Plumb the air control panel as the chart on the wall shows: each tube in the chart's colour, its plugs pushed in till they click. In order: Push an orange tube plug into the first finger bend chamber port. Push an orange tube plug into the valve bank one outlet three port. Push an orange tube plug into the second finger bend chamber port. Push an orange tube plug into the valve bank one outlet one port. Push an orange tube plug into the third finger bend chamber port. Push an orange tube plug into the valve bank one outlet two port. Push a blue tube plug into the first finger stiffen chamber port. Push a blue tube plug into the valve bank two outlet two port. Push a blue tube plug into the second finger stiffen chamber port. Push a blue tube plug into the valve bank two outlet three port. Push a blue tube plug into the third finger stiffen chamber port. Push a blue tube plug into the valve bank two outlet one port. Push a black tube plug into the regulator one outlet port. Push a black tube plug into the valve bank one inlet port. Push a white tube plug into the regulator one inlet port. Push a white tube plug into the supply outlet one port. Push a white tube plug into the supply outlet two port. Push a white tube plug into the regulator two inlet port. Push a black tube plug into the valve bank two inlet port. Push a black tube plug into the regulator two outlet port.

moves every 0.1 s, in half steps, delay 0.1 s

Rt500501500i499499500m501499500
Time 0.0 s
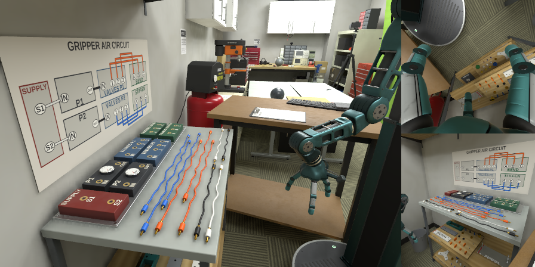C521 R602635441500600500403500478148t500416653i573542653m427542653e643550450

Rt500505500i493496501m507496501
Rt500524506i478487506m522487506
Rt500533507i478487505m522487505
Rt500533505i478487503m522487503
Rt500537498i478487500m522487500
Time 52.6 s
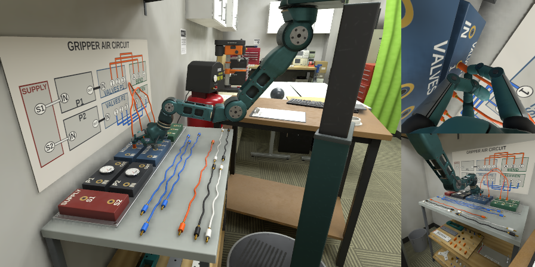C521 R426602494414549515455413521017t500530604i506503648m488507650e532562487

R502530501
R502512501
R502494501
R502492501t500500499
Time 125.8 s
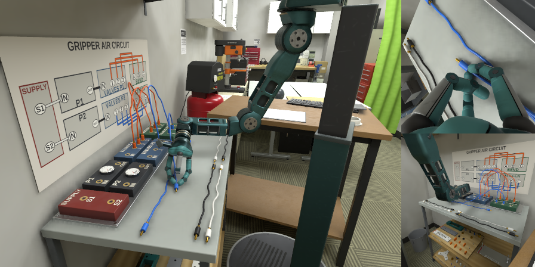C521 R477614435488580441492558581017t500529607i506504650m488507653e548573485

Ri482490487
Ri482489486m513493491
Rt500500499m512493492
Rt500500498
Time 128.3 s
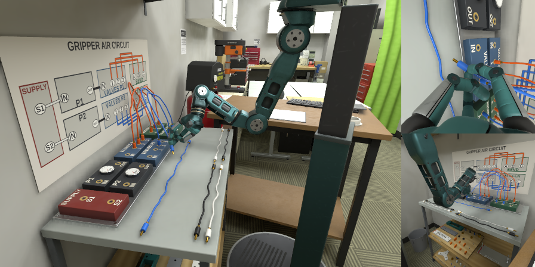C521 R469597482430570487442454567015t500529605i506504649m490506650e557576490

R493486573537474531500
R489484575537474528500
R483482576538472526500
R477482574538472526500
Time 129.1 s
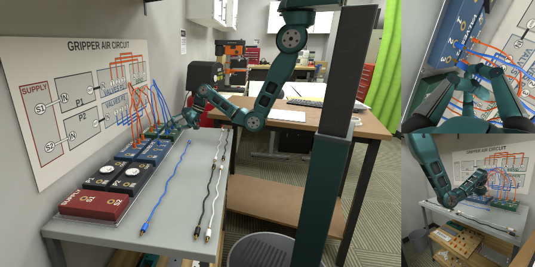C521 R459592513411544485455411505015t500529605i506504649m491505650e557575497

R472524512511494505500
R483518500
R494508498502500501500
hold
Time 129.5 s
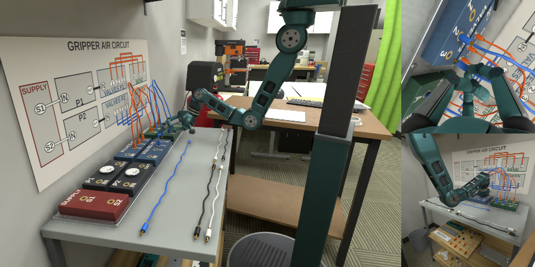C521 R454595515411542484458409499015t500529605i506504649m491505650e556575498

hold
hold
hold
R502506497499500502500
R503512495
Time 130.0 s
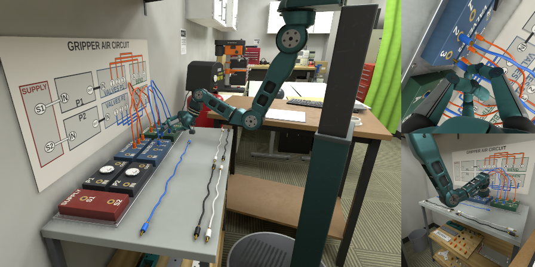C521 R454595515411542484458409499015t500529605i506504649m491505650e556575497

R502514497
R500512500
R500516500
R500518500
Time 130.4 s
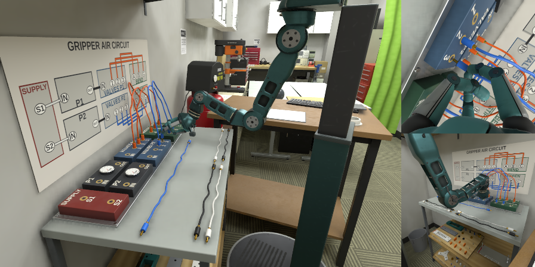C521 R455598515410541484458409500015t500529605i506504649m491505650e557575497

R500520500
R503526500498502499500
R503530500
R503532500
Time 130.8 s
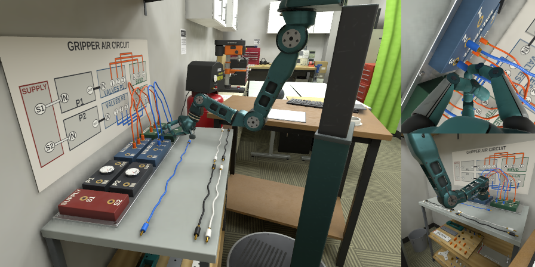C521 R455601514410540484460409500015t500529605i506504649m490506650e558576497

R502536501
R500536500
R500532500
R500528500
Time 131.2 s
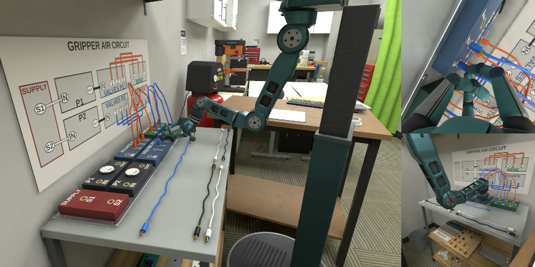C521 R455603514409538484462408500016t500529605i507504649m490506650e559576496

R500510500
R500492500
R500488500
Rt500500501
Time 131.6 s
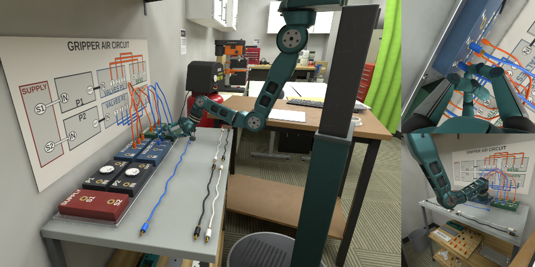C521 R455602514410541484458409501016t500529605i506504649m490506650e558576496

Rt500500502
hold
Ri486492490m508495495
Ri509505500m491505499
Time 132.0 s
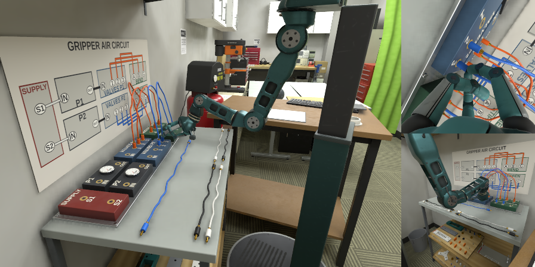C521 R455602514410541484458409501015t500529607i506503649m490506649e558576497

Rt500500498i509505499
R502496501i509505499m491505499
Ri509505502m494503501
Ri504502504m500500503
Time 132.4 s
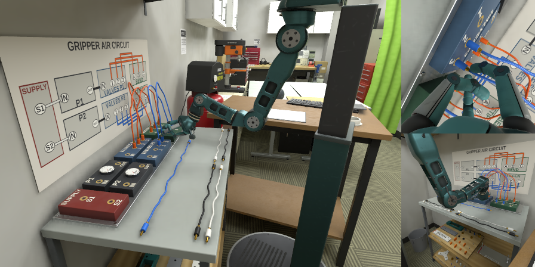C521 R455601515410541484459409500027t500529605i514508647m482510648e558576497

Ri501500504m503498503
Rt500500501m503498503
Rt500500502
Ri499499501m501499501
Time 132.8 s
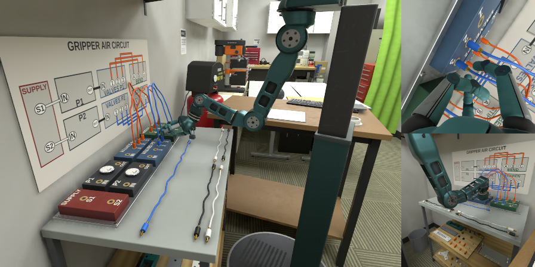C521 R455601515410541484458409500028t500529605i516509652m483510652e558576497

hold
hold
R521494505504496498500
R545486509512492494500
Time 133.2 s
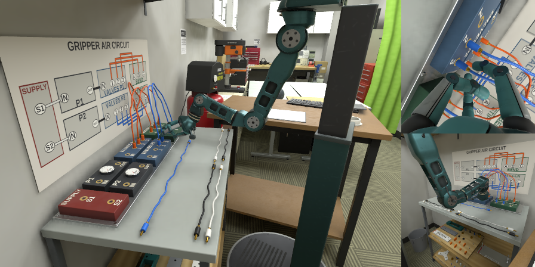C521 R456601515411542484458409499027t500529607i516509653m484509652e559576497

R554486511524486487500
R548490509534480480500
R537496506540476474500
R527500507543474474500
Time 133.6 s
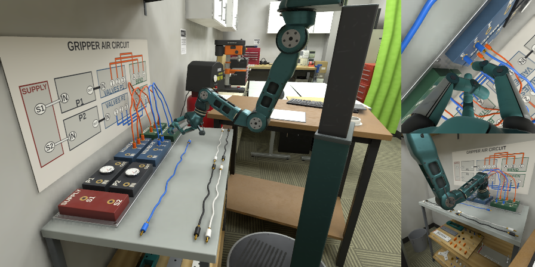C521 R467599517419556483449418474027t500529607i515509653m484509652e560576496

R524502504543474474500
R524500504541474473500
R524500504540472474500
R522502503540472474500
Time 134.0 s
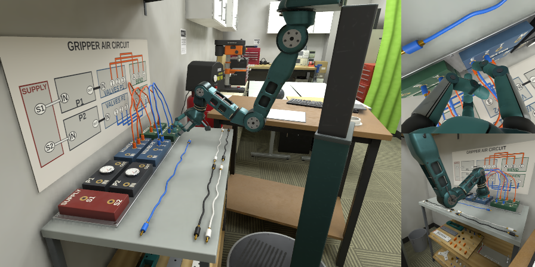C521 R472600518434575489444442441027t500529607i515509653m484509652e556575495

R520502502540474474500
R518502503542474475500
R515502503542474475500
R515502503541474473500
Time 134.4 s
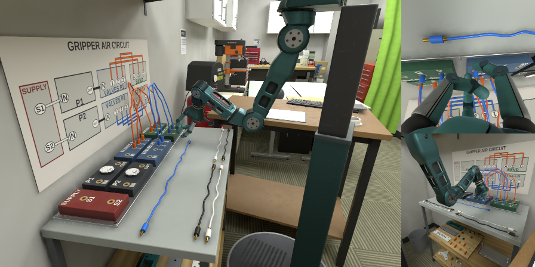C521 R477600519448586500449469420027t500529607i515509653m484509652e555575492

R514500505539476471500
R512500504538476473500
R509502504540474474500
R510502507541474473500
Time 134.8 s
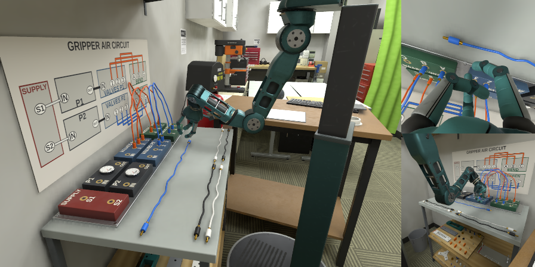C521 R480601520465592517462503408027t500529607i515509653m484509652e553575489

R510502507539476471500
R508502506538476473500
R508502506538476473500
R507504507540476474500
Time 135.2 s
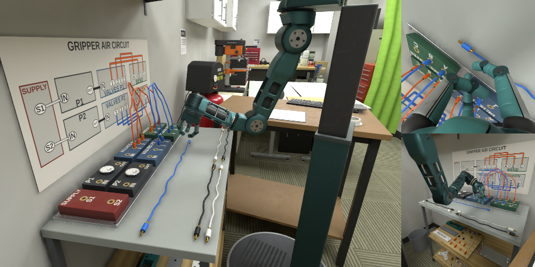C521 R482601522478590539483536408027t500529607i515509653m484509652e554575485

R507508507537478475500
R507516507532480479500
R503526510522486486500
R500532510513492492500
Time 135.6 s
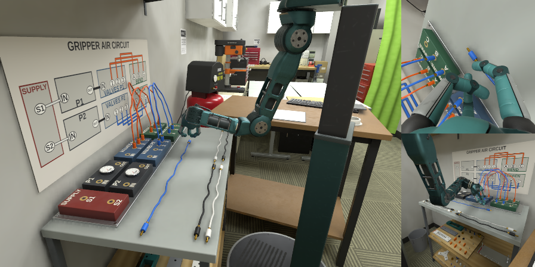C521 R484603525485580558505559419027t500529607i515509653m484509652e557576483

R500522507
hold
hold
hold
R502504501498510503500
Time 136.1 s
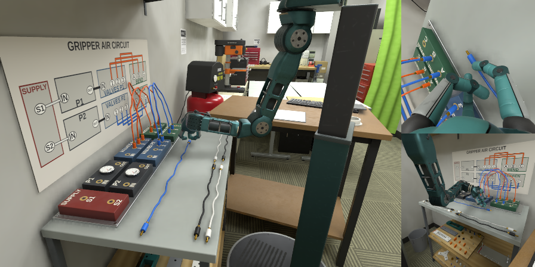C521 R484607526486578560508562422027t500529607i515509653m484509652e559577483

R500508503497522505500
R501510506495528507500
R500510507495528507500
R501510506495526507500
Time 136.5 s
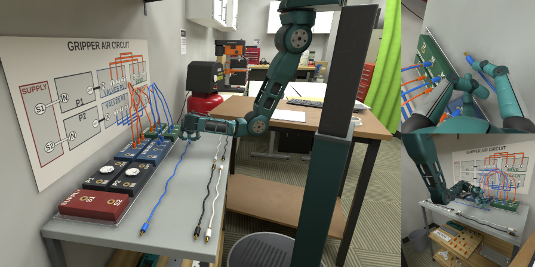C521 R484608527492580560493560420027t500529607i515509653m484509652e552574483

R501510506497524505500
R499516504498516503500
R498522506
R497524505
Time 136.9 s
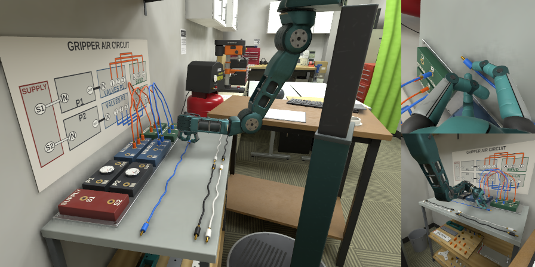C521 R484611528498581559480558421027t500529607i515509653m484509652e548573483

R498520503
hold
R500504500
Ri502501501
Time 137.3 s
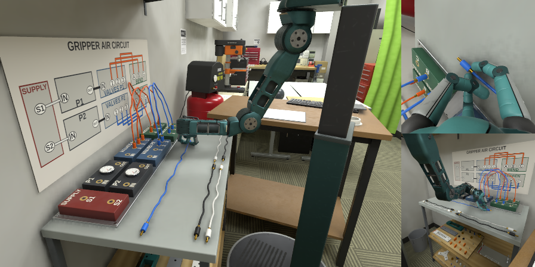C521 R484614528498581559480558421026t500529607i514508652m484509652e547572484

Ri504502502
Ri502501502m508495500
Ri492496500m518490490
Ri482490489m519489489
Rm515491489
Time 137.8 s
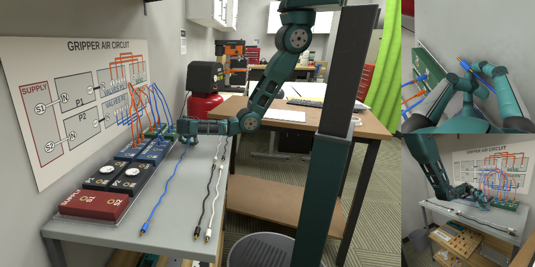C521 R484614528498581559480558421019t500529607i513507652m491505651e547572484

Rm517490486
Ri487492491
Rt500500498
hold
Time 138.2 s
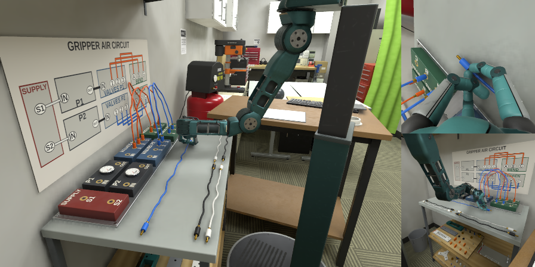C521 R484615528498581559480558421016t500529606i510506650m493504649e547572484

hold
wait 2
R500476503498502503500
R505452511493502510500
R519446525481502521500
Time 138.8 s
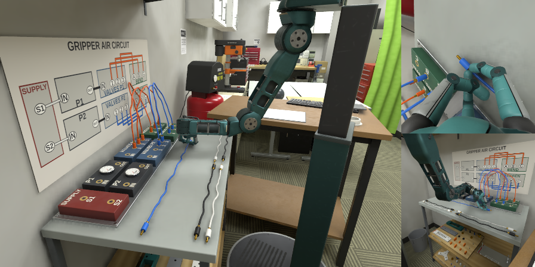C521 R484613528497581559479557420016t500529605i510506650m493504649e547572484

R536456540471504531500
R544468548468506539500
R543476550467508540500
R538480551467510540500
